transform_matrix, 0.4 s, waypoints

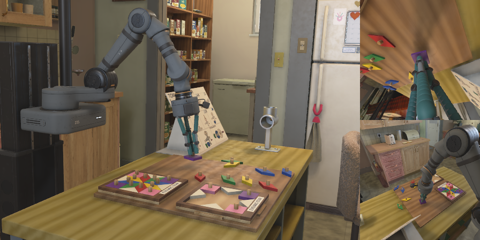R 544 167 895, 21 2 -98, -97 -9 -21, 12. Base. Camera 1115 -1156 1256, -42 89 -17, 90 43 3
matrix: 0.088 -0.975 0.206 0.544 -0.996 -0.086 0.018 0.167 0.000 -0.206 -0.978 0.895; gripper: 0.012
base: 0.000 0.000 0.000

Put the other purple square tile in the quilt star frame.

matrix: 0.186 -0.962 0.200 0.615 -0.983 -0.180 0.046 0.018 -0.008 -0.205 -0.979 0.910; gripper: 0.000
